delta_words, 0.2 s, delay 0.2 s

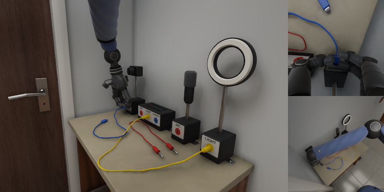R -94 259 836, 20 97 13, -58 1 81, 7, tips 0 -15 159, 15 12 162, -15 18 161. Base. Camera 304, 0 23 97, 100 -2 0

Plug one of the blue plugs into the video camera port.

R up 1 near 1 cw 1 open 13t500492500i500510498m500503499 B500500500
